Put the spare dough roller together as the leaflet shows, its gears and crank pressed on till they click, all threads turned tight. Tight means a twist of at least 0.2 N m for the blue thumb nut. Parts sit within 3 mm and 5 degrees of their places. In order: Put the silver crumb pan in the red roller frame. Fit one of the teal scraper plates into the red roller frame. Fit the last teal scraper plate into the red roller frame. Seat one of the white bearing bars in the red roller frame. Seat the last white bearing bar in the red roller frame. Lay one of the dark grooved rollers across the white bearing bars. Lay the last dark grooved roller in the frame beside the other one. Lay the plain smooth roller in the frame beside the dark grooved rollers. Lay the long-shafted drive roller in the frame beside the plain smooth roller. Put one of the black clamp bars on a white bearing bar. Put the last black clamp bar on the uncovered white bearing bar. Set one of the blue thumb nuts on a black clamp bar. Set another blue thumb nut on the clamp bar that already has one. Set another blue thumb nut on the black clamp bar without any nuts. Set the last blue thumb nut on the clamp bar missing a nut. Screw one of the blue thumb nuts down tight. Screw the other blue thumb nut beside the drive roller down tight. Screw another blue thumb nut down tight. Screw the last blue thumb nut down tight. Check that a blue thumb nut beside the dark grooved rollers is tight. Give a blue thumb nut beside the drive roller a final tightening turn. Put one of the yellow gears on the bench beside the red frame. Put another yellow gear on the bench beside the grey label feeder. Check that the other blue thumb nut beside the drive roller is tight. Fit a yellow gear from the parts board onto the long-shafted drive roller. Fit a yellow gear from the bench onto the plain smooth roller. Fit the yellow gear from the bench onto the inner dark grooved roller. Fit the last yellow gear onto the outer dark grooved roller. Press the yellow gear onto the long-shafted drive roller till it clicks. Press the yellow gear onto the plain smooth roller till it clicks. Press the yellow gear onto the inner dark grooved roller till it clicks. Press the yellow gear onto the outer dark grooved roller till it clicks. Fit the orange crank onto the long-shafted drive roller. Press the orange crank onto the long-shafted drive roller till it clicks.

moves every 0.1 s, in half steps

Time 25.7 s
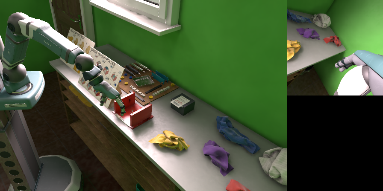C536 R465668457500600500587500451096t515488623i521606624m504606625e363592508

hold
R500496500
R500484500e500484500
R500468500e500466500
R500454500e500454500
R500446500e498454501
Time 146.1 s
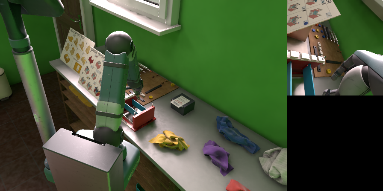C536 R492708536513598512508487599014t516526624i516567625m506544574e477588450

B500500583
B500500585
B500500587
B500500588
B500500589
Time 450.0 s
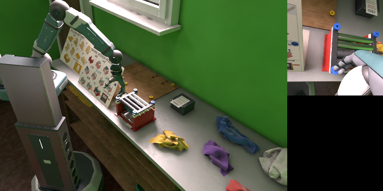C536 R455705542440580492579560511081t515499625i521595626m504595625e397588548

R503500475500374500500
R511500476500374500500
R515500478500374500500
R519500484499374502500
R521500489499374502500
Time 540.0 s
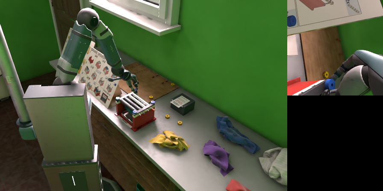C536 R490718566536592487535500594013t515526625i515564626m506543574e437589519

Ri500494500
Rt500502499i500498499
Rt501515496i502487495m500500499
Rt502527492i504476490m500500497
Rt504533487i506469485
Rm500500497
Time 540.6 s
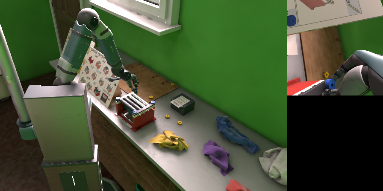C536 R490718566536592487535500594009t514529624i515561625m506544571e437589519

R501498498504512508500t504532487i506469485m500500497
R505498496512534524500t505532487m500500497
R509498494520550534500m500500497
R510498493521556535500
R506498495524556532500m500500497
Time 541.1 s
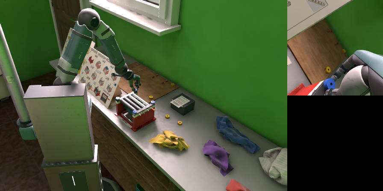C536 R491718565510599493565499576007t511530623i516560625m506544567e438588518

R502498494526556529500
R501500491527552524500t511531487i505471486m500500497
R500500493524542518500
R499500492521536512500t515530488m500501498
R499500492521532512500
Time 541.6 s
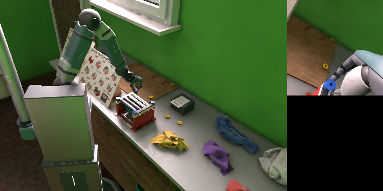C536 R491718565494599514589499546005t507532622i517560625m506544564e439589516

R497502493522532511500
R497502493523532509500t517529488m500501499
R497502493520526507500
Rt519529488
hold
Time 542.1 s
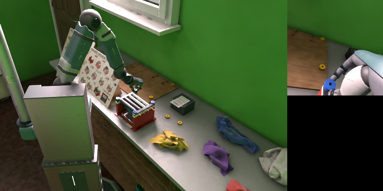C536 R491718564492595529596499527005t507533622i517561625m506546563e440589516

hold
Rt510515496i502484494
Rt499500500i500499500
Rt499498500i500502500
Rt500496500i500504500
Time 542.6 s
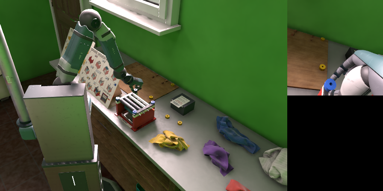C536 R491718564492595529596499527009t506531622i517564626m506546563e440589516

Rt504490501i500509500m500499503
R501502498t507489501i499510499m500499506
Rt509489502i499507500
Rt509492501i499502500m500500506
Rt507495501m500500505
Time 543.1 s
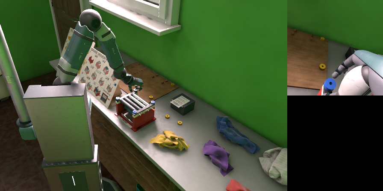C536 R491719564492595529596500527026t516518624i516573625m506544570e440589516

Rm500499505
Rt499502500
Rt497504500
hold
R500484500502502501500t498501500i500502500
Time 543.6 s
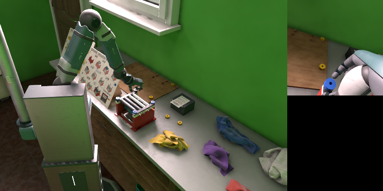C536 R491718564492595529596500527023t516520624i516573625m506543574e440589516

R499456502
R519444518504504501500t499499500
R555452547510508500500
R585472574512510501500
R597488585514512501500
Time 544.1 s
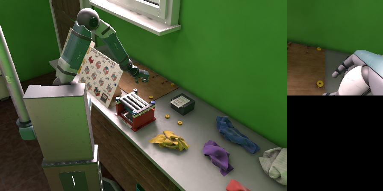C536 R503708575493593536598499521025t515519624i516575625m506543574e438588515

R598496586514512501500
R598498583517512500500
R600500584517512500500
R600502584517512500500
R600504584517512500500
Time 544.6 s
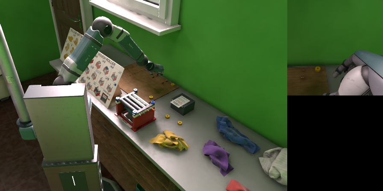C536 R526707596496588548599498511025t515519624i516575625m506543574e451600526

R600504584517512500500
R600512584517512500500
R597528580517512500500
R588552573519512501500
R576580562519512501500
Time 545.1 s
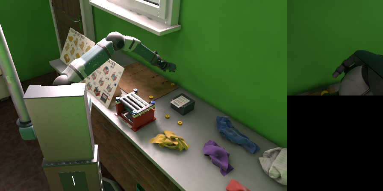C536 R550713617500580560600499501025t515519624i516575625m506543574e464623537

R558602547517510500500
R537618527513508499500
R521612512510506500500
R509592501507504500500
R502560497506502499500
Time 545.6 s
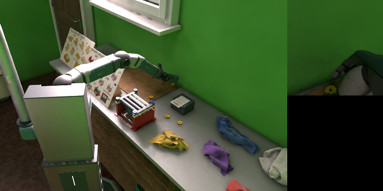C536 R559740625503574568600500494025t515519624i516575625m506543574e471653543

R501528496
hold
hold
R500500500500500500500
R505506504
R511518508
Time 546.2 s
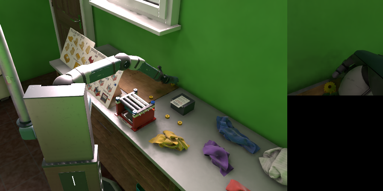C536 R559742625504573568600500494025t515519624i516575625m506543574e471656543

R516530509
R513534507
R508526503
R502512501
hold
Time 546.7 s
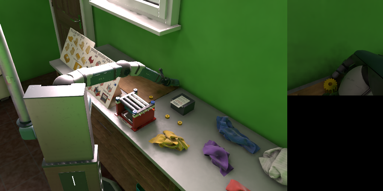C536 R562749627504573568600500494025t515519624i516575625m506543574e472667543

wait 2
Rt500505500i500495500
hold
Rt500505500i500495500
Rt500504500i500495500
Rt500504500i500495500
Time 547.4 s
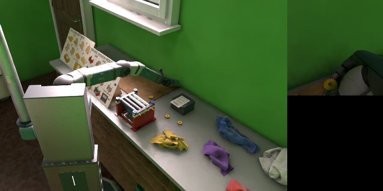C536 R562749627504573568600500494017t515524624i516570626m506543574e472667543

Rt500504500i500495500
Rt500504500i500495500
Rt500502499i500497499
Rt500506498i500493498m500500497
hold
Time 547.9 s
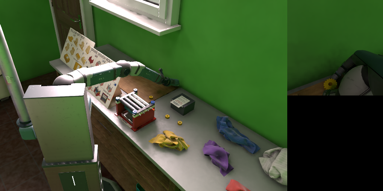C536 R562749627504573568600500494013t515527624i515565625m507543573e472667543

R500488500t500508498i501493498m500500497
R500466500m500500497
R497438500509506504500t500507499m500500497
R490416500522516511500m500500497
R482398502534524517500
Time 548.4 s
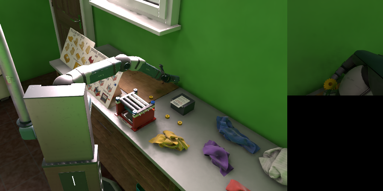C536 R561737627506568573599504489013t515527624i515565625m507544568e471655543

R479390502541528522500m500500497
R478388504545528523500
R478388506545526523500
R478390506544524524500m500501499
R479392505544524524500
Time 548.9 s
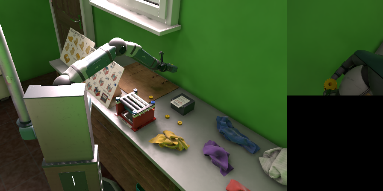C536 R556708628515538591591531472013t515527624i515565625m507544565e466631541

R482406504538520523500
R485428507530514517500
R491454506519508511500
R495480504
hold
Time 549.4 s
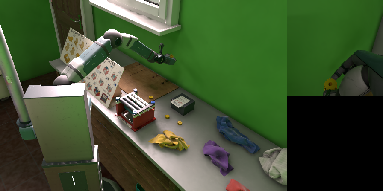C536 R553691629522518596582549471013t515527624i515565625m507545565e461621539

R500500500500500500500
R500500500
R501500498 B496500501
B484500501
B470500500
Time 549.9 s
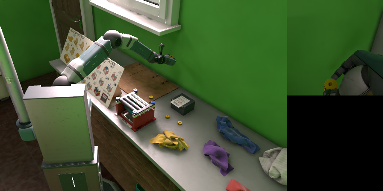C536 R553691626522519596582549471013t515527624i515565625m507545565e461621537

B464500500
B470500500
B485500501
B497500508
B501500521
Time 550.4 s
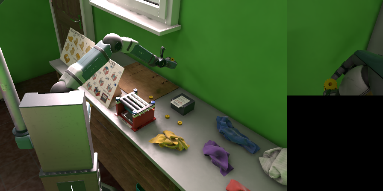C536 R554691616522518596583549472013t515527624i515565625m507545565e462621525

R499500502 B501500537
R497496498 B500500551
B500500562
R497502503 B500500570
B500500575
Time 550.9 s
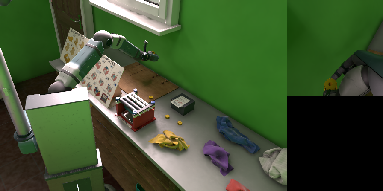C536 R517691644501518598587549490013t515527624i515565625m507545565e449621535

B500500576
B500500574
R500500500 B500500568
B500500558
B500500546
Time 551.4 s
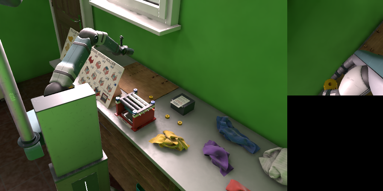C536 R470691665477518596586549511013t515527624i515565625m507545565e429621543

R502500499 B500500531
B500500516
R504500498 B497500504
B492500499
B484500499
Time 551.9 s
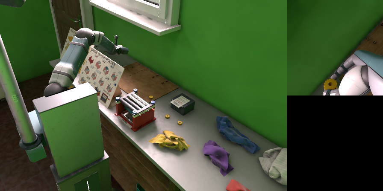C536 R463691666473519595586549515013t515527624i515565625m507545565e425621542

B476500499
B469500499
B462500499
B455500500
B449500500
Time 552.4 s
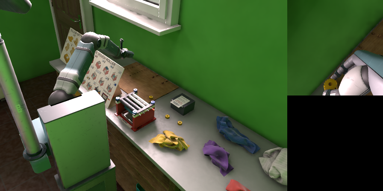C536 R472691652474519595586549514013t515527624i515565625m507545565e435621529

B444500499
B439500499
B434500499
B430500499
B427500499
